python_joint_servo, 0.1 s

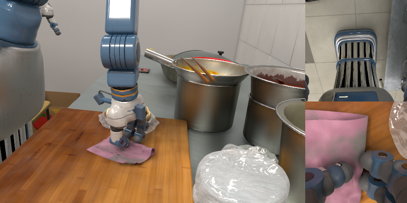R joints 117 40 -13 107 64 35 -153, -191 -526 48, 17 -9 -98, 86 -47 20, 6, tips 0 -15 113, 15 14 116, -15 14 116. L joints -39 47 -18 101 -8 43 121, 447 -21 211, 0 0 -100, 0 -100 0, 115, tips 0 72 116, 15 -71 117, -15 -71 117. Torso joints 253. Camera -788 -607 360, 94 5 -34, 8 -99 8
right.servo_j([2.034, 0.703, -0.219, 1.870, 1.114, 0.607, -2.665])
right.gripper.move(0.006)
right.move_thumb(0.000, -0.015, 0.113)
right.move_index(0.015, 0.014, 0.116)
right.move_middle(-0.015, 0.014, 0.116)
left.servo_j([-0.675, 0.817, -0.311, 1.764, -0.134, 0.743, 2.117])
left.gripper.move(0.115)
left.move_thumb(0.000, 0.072, 0.116)
left.move_index(0.015, -0.071, 0.117)
left.move_middle(-0.015, -0.071, 0.117)
torso.move(0.253)

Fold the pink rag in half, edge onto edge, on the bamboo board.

right.servo_j([2.129, 0.746, -0.186, 1.831, 1.173, 0.754, -2.775])
right.gripper.move(0.011)
right.move_thumb(0.000, -0.018, 0.115)
right.move_index(0.015, 0.016, 0.117)
right.move_middle(-0.015, 0.016, 0.116)
left.servo_j([-0.675, 0.819, -0.311, 1.765, -0.134, 0.740, 2.118])
torso.move(0.254)
